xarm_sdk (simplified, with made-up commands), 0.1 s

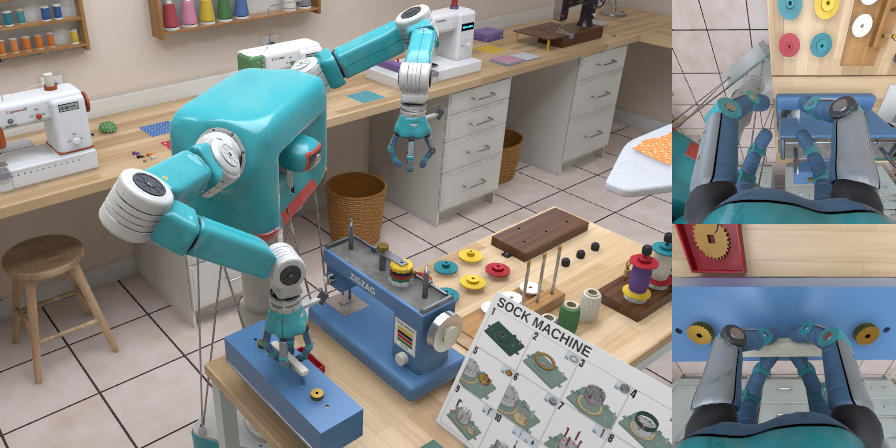R 263 -444 160, 1 0 -100, 21 -98 0, 21, tips 0 -17 121, 17 0 122, 0 18 122, -17 0 122. L 367 106 363, 1 0 -100, 98 19 1, 41, tips 0 27 123, 28 0 124, 0 -27 123, -28 0 123. Base. Camera 702 -1425 1058, -29 83 -49, 95 33 0
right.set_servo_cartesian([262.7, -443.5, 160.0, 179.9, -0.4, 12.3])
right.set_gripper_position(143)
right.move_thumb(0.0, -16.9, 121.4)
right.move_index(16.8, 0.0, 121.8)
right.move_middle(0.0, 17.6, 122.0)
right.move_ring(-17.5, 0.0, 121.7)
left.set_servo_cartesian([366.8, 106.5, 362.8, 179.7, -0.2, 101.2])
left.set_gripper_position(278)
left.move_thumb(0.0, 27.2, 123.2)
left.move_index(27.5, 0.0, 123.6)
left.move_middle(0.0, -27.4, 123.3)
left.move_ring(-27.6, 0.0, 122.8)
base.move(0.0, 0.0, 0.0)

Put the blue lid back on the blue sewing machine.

right.set_servo_cartesian([288.6, -419.7, 202.9, 179.9, -0.4, 12.4])
right.set_gripper_position(43)
right.move_thumb(0.0, 9.0, 102.6)
right.move_index(-21.2, 0.0, 89.8)
right.move_middle(0.0, -21.2, 88.7)
right.move_ring(20.8, 0.0, 89.4)
left.set_servo_cartesian([366.9, 106.9, 362.5, 179.7, -0.1, 101.2])
left.move_thumb(0.0, 28.1, 123.2)
left.move_index(27.7, 0.0, 123.5)
left.move_middle(0.0, -27.3, 123.2)
left.move_ring(-27.7, 0.0, 122.7)
base.move(0.1, 0.0, 0.0)
